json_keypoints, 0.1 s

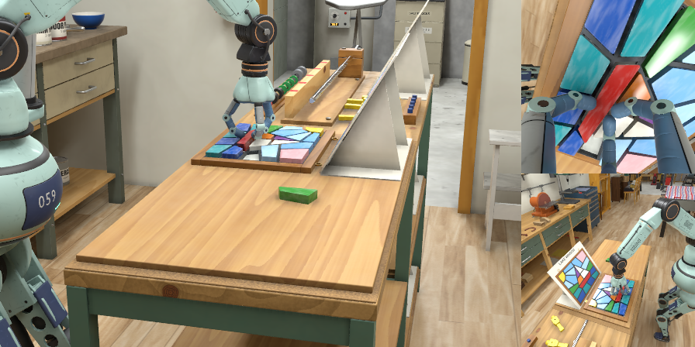R 394 380 36, -3 -1 -100, 100 0 -3, 18, tips 0 -26 133, 10 8 128, -10 8 128. Base. Camera 855 -1368 519, -23 93 -30, 97 25 0
{"arm": {"points": [397.0, 380.9, 156.0, 374.7, 379.9, 36.5, 413.1, 380.0, 35.5], "thumb": [0.0, -26.5, 132.9], "index": [9.6, 7.8, 127.9], "middle": [-10.1, 7.8, 127.7]}, "base": [0.0, 0.0, 0.000]}

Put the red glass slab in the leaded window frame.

{"arm": {"points": [397.0, 380.9, 161.0, 360.6, 379.9, 41.9, 427.2, 380.1, 40.2], "thumb": [0.0, -30.0, 133.3], "index": [28.6, 16.8, 132.9], "middle": [-29.1, 16.8, 132.7]}}
